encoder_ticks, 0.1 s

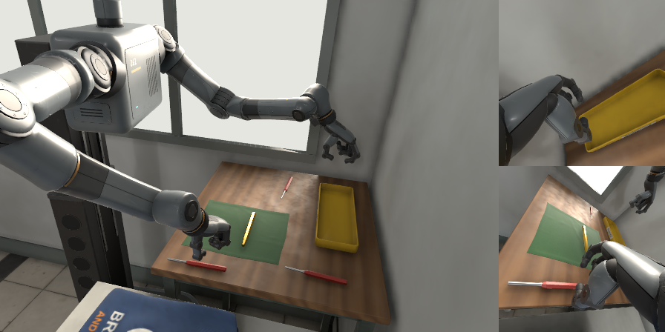R joints 26 97 -81 133 34 -9 17, 357 -243 57, 2 0 -100, 53 85 1, 19, tips 17 22 107, 26 71 109, 6 44 74, -13 40 67. L joints 42 18 -30 78 16 -74 34, 708 104 174, 0 1 -100, -100 7 0, 19, tips 17 -22 108, 26 -71 109, 6 -44 75, -13 -40 67. Torso joints 810. Base. Camera 495 -880 651, -7 88 -47, 99 10 5
2345,3146,1122,3560,2439,1946,2238,19,17,22,107,26,71,109,6,44,74,-13,40,67,2527,2248,1706,2938,2233,1208,2433,19,17,-22,108,26,-71,109,6,-44,75,-13,-40,67,810,0,0,2048

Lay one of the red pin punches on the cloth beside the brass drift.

2535,3165,945,3573,2657,1962,2015,19,17,22,107,26,71,109,6,44,74,-13,40,67,2527,2248,1706,2938,2233,1208,2433,20,17,-22,107,26,-70,109,6,-44,75,-13,-40,67,810,0,0,2048
